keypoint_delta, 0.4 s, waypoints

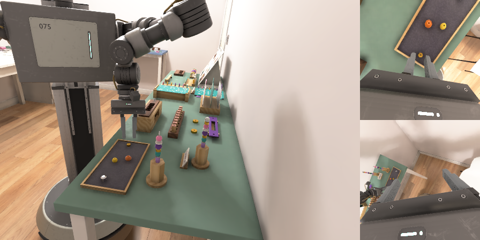R -611 67 420, 52 72 -46, -82 27 -50, 110. L -144 360 621, 8 94 -32, -97 0 -24, 23. Base. Camera 407, 4 42 91, 100 -9 0

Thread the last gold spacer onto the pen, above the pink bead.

R500500500 L500526491 B500500500
